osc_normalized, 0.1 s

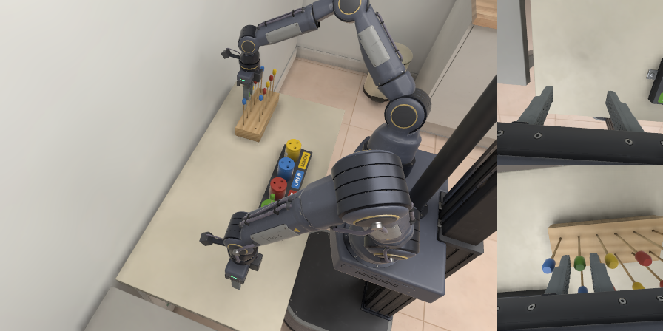R 575 -270 169, 0 0 -100, 0 -100 0, 25. L 360 343 147, 0 0 -100, 0 -100 0, 70. Base. Camera 252 635 1023, 19 -56 -80, -94 -35 2

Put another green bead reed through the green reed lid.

[0.000, 0.000, 0.000, 0.000, 0.000, 0.000, 0.82, 0.000, 0.000, 0.000, 0.000, 0.000, 0.000, -0.27, 0.000, 0.000, 0.000]
